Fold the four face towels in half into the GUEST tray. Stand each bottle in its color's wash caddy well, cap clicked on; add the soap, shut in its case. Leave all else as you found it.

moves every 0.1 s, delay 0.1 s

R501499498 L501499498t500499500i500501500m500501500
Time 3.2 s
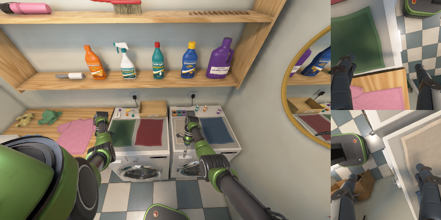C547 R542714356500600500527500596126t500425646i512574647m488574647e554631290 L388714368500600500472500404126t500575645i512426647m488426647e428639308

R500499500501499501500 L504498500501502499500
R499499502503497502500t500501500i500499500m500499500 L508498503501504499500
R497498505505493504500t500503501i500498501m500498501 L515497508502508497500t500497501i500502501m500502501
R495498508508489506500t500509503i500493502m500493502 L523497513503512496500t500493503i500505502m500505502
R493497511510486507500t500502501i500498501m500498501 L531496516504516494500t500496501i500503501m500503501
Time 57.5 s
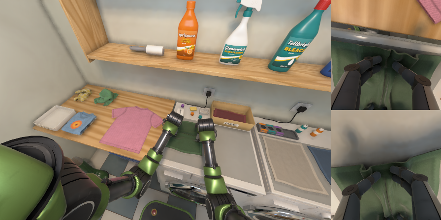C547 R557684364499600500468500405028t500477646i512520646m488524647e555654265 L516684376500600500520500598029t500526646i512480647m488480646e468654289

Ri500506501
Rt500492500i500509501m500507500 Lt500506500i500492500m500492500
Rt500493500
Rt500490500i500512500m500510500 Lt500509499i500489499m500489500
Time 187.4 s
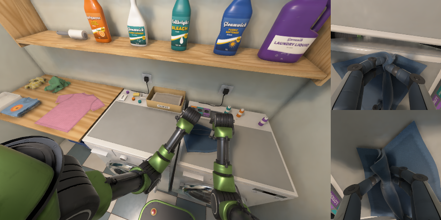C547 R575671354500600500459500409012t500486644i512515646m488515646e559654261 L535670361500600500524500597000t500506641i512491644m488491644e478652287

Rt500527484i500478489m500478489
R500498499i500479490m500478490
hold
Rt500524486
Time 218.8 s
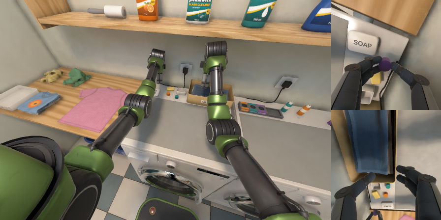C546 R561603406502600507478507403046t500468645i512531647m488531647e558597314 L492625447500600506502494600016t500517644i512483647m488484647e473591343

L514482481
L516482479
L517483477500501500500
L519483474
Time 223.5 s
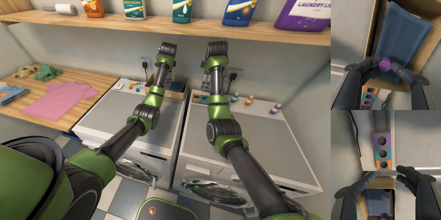C546 R561603406502600506477507403046t500468645i512531647m488531647e556597314 L506612428500600506506494600016t500518645i512483647m488485646e480601337

R525501495499505501500
R530501494499505501500
R536501493499507501500
R539502493499507500500i500499500m500499500
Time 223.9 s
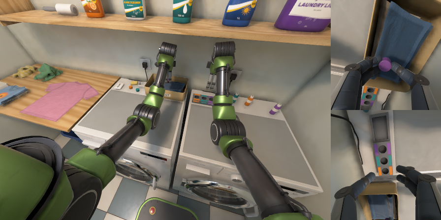C546 R569603405501600506472506404046t500468645i512531647m488531647e560598314 L506612428500600506506494600016t500518645i512483647m488485646e480601337

R541502493499507500500t500501500
R541503494499507500500
R542503494499507500500
R542503495499508500500
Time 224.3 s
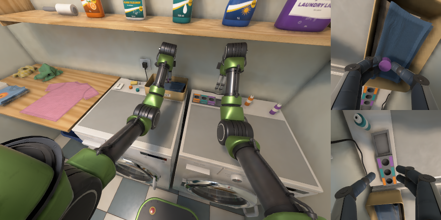C546 R583605403501600504464504407045t500468645i512530647m488530647e567598313 L506612428500600506506494600016t500518645i512483647m488485646e480601337

R542503495499508500500
R542503495499508500500
R542504495499508500500
R542504495499507501500
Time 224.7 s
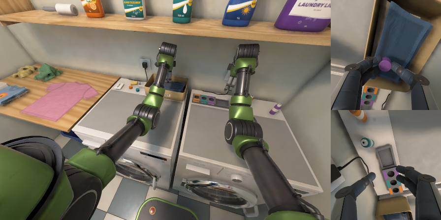C546 R598606402501600503455503411045t500468645i512530647m488530647e574597313 L506612428500600506506494600016t500518645i512483647m488485646e480601337

R543504496499507501500
R545505496499507500500t500501500i500499500m500499500
R546506497500507500500
R548506497500506500500
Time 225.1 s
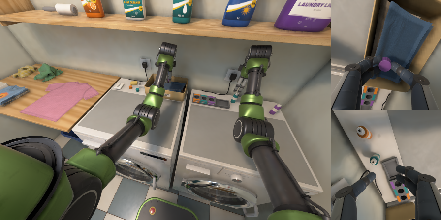C546 R613608401500600501448501415044t500469645i512530647m488530647e581594312 L506612428500600506506494600016t500518645i512483647m488485646e480601337

R547506498500506500500
R545507498500506500500
R539508499500506500500
R534509499500506500500
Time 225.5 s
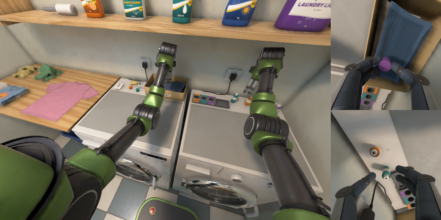C546 R629611401500600500441500419043t500469645i512529647m488529647e589589311 L506612428500600506506494600016t500518645i512483647m488485646e479601337

R527509499500505500500
R521509499
R515508499500502500500
R511507499500502499500
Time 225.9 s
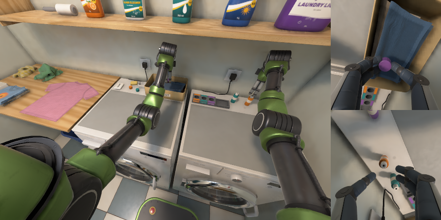C546 R639615401499600500437499422043t500469645i512529647m488529647e595582311 L506612428500600506506494600016t500518645i512483647m488485646e479601337

R507504499
R504503498
R501502498501501500500
R500501498
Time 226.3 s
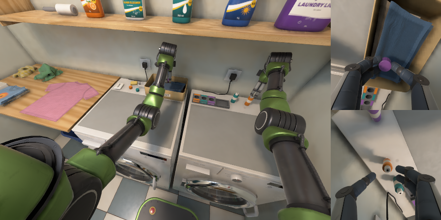C546 R642616401500600500436500423043t500469645i512529647m488529647e595581311 L506612428500600506506494600016t500518645i512483647m488485646e479601337

hold
R499499498500500500500
hold
R498499498
R498500498
R497502498
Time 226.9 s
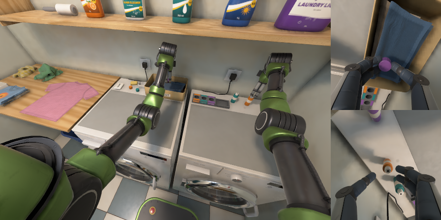C546 R642617401500600500435500424043t500469645i512529647m488529647e596581310 L506612428500600506506494600016t500518645i512483647m488485646e479601337

R497505498
R496508498
R497510499
R497510499
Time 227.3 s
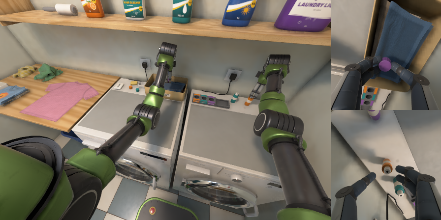C546 R641619401500600500435500424043t500469645i512529647m488529647e595583310 L506612428500600506506494600016t500518645i512483647m488485646e479601337

R498511498499500500500
R498511498i500499500m500499500
R499511498t500501500
R499511498 Lt500482493i500519491m500516493
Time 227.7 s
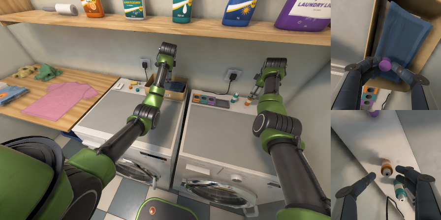C546 R641623401500600499435499424043t500469645i512529647m488529647e595584310 L506612428500600506506494600016t500518645i512483647m488485646e479601337

R499511498t500504499i500497499m500497499
R499510498t500501500i500499500m500499500
R499508498
R499506498i500501500m500501500
